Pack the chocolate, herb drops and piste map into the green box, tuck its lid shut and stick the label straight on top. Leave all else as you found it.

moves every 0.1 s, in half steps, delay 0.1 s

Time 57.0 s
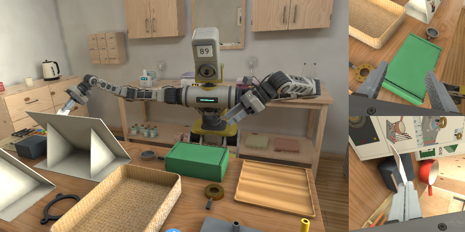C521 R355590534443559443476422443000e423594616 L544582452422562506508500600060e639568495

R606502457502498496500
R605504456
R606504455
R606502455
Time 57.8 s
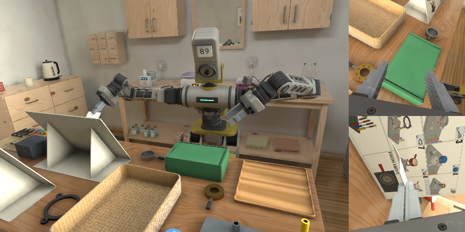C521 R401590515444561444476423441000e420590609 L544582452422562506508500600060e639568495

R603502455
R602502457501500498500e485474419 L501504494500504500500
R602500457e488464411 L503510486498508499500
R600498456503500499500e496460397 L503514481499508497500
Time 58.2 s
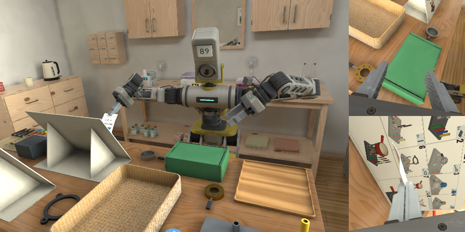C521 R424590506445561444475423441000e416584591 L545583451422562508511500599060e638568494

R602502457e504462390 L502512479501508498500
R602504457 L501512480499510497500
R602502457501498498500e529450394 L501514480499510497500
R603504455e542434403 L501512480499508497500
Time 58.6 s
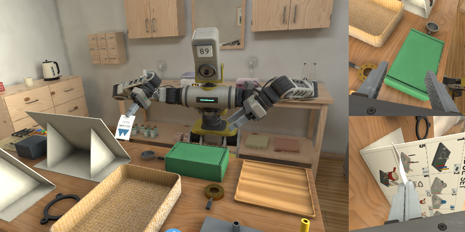C521 R447590497445562444475424440000e420575567 L545585446424563514518500598060e634569491

R601502455e554426411 L503512481499508497500
R600504456e567420420 L502508487
R602504457501500498500e580416430 L501502494500502500500
R602504457e591420438
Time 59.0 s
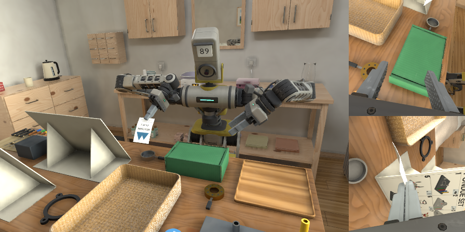C521 R469591487445563445475425439000e434557549 L545587444425564516522500598060e631569489

R602506457e598426446 L500500500
R600506456e600448447
R600506456501498498500e598470446
R603508455503498499500e604476454
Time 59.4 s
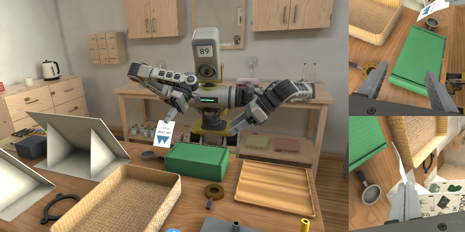C521 R491593477445563445474425439000e457545537 L545587444425564516522500598060e631569489

R602506457e605486456
R600506456e598504457
R598508455e594516460
R571506471
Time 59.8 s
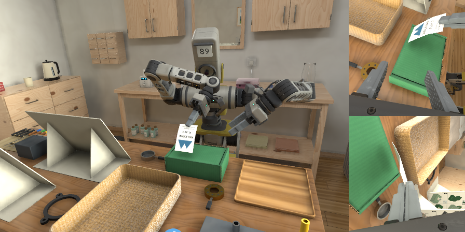C521 R514594468445564446474426438000e480545527 L545587444425564516522500598060e631569489

R530502488
hold
hold
R496522504500498500500
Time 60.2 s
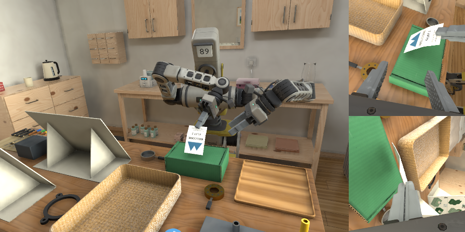C521 R518594466446564445474425438000e483546526 L545587444425564516522500598060e631569489

R494540508 L495504502501500498460
R494536504 L464526513499502493460
R499526502 L433548527496506489460
R504526513 L419556536496508487480
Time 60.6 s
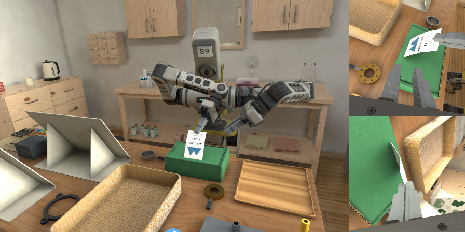C521 R517602467446564445475425438000e482548524 L538592446429568517524500597005e627569487

R509528522 L419556536496506487500e451488482
R510532525 L419556536496506487500
R509536522 L420556534496506487500
R509538518 L430556528497504487500
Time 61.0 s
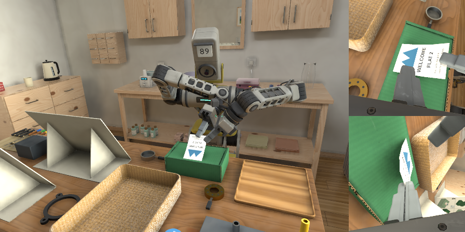C521 R519609472446564445475425438000e483550523 L520605454437576518529500596000e615568483

R506538514 L444552523498504490500
R504536509 L468550515498502495500
R502532505 L487552504
R501520503 L497540501
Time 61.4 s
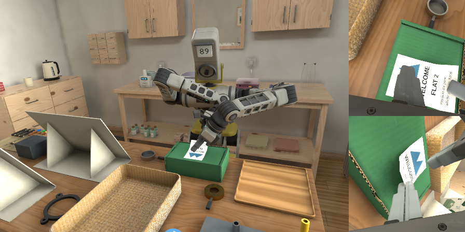C521 R520617475446564445475425438000e485553521 L512617458441579519530500595000e608570480

R500506500501500498515 L500528500
R500502500 L501512498
R500498500
R498498499500500500500
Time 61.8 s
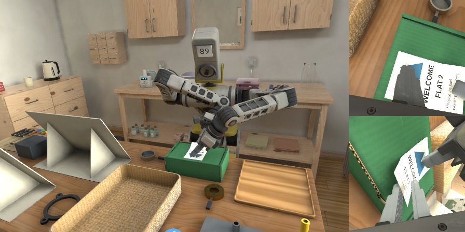C521 R520617475446564445475426438015e485553521 L511619458441578519530500595000e608572480

R499498497
hold
hold
R506486514
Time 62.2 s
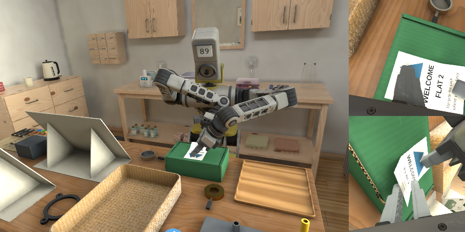C521 R520617475446564445475426438015e485553521 L511619458441578519530500595000e608572480

R505472530
R480466530
R448470523
R426474519500496496500
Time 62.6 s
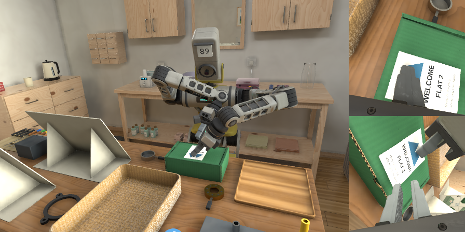C521 R515610481446564445475425438015e479549525 L511619458441578519530500595000e608572480

R416478516501492489540
R423484515500486482540 L501498498
R438490516499482475540 L504490502
R450492515500480473512 L507482517
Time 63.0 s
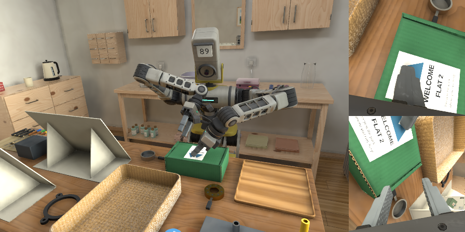C521 R499607484461570440471429436057e453548536 L512619458441579519530500595000e609571480

R454494515500480473500e398530574 L512484530e520478510
R457494514500480473500e403538581 L515496537
R457492514498480472500e411550588 L517510538
R459492515498480472500 L510520525
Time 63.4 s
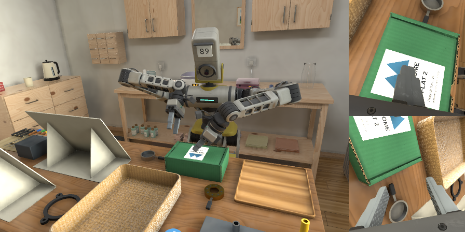C521 R489605487487575435468435431060e431557554 L515618465441579518530500595000e614568482

R458494517500478473500 L503520508
R456494516500478473500 L500514500
R460492513499482475500 L500506500
R474494507499490484500 L500498500501502498500
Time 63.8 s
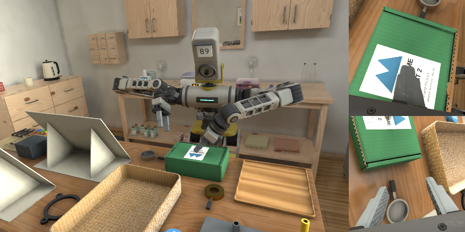C521 R480603491512575435466441426060e419571574 L515620466441579518530500595000e615569482

L503490504
R500500500 L506482514
R502500501500500500500 L512484529
L514496538
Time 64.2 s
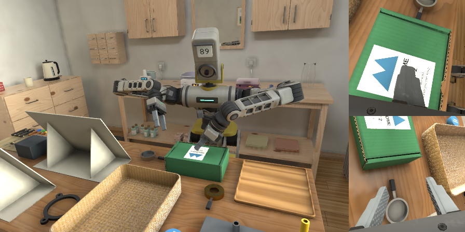C521 R479603491515574435466442426060e418573576 L517617470442579519531500595000e617567483

L516512539
L511518523
L503520508
L499514502
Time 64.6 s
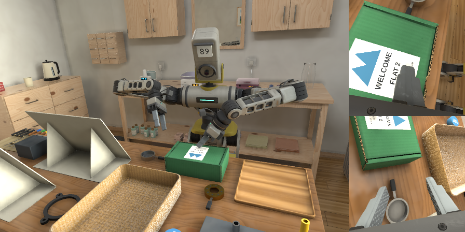C521 R479603491515574435466442426060e418573576 L519620475441579519531500595000e620567484

hold
hold
L504466496500498500500
L512426490501496503540e514472516
L528414476501492507540
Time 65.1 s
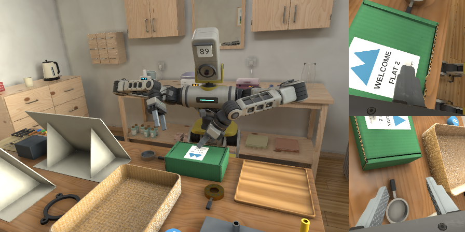C521 R479603491515574435466442426060e418573576 L519615474441578518530500595000e622565486

L544426462504490511540
L554434451504486515520
L556438450504486515500
L557438453504484515500
